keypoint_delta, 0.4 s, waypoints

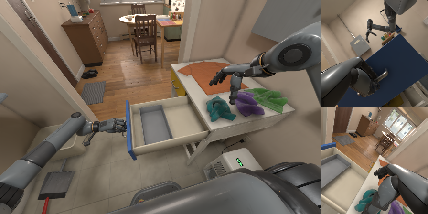R 246 278 328, -1 100 0, -25 0 97, 96, tips 17 -13 122, 29 106 123, 6 107 125, -18 107 121. L -229 593 331, 68 72 14, -71 69 -15, 0, tips 17 -37 123, 24 -53 125, 6 -53 124, -13 -54 121. Base. Head -14 49. Camera 1293, 0 75 66, 100 0 0

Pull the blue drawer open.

R499499499500501501500501501t500500500 L486498498500500501500500501t505473488i498527486m500503499r500506498 B500500500
